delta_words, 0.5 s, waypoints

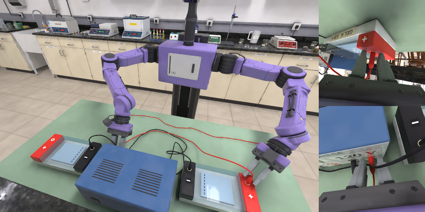R -181 529 388, -16 81 -56, -96 0 27, 26. L 327 501 255, -63 65 -42, 55 0 -83, 26. Base. Camera 583, 0 59 80, 100 -1 0

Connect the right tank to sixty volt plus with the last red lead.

R up 40 away 40 cw 8 L right 30 up 30 away 30 tipaway 1 cw 4 tipright 9 B500500500
